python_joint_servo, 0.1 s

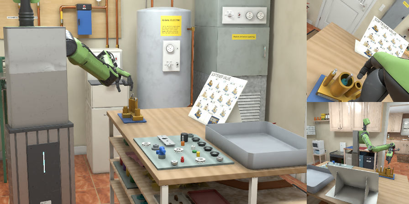R joints 29 49 74 -112 85, 431 -621 989, -5 -7 -100, -40 -91 8, 34, tips 15 13 124, 15 80 125, 6 44 74, -10 40 66. Torso joints 742. Base. Camera -1980 398 1401, 88 -44 -18, -45 -89 0
arm.servo_j([0.508, 0.863, 1.298, -1.952, 1.484])
arm.gripper.move(0.034)
arm.move_thumb(0.015, 0.013, 0.124)
arm.move_index(0.015, 0.080, 0.125)
arm.move_middle(0.006, 0.044, 0.074)
arm.move_ring(-0.010, 0.040, 0.066)
torso.move(0.742)
base.move(0.000, 0.000, 0.000)

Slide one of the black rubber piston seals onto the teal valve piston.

arm.move_index(0.016, 0.080, 0.125)
arm.move_middle(0.006, 0.044, 0.073)
arm.move_ring(-0.010, 0.040, 0.065)
base.move(0.000, 0.000, -0.047)
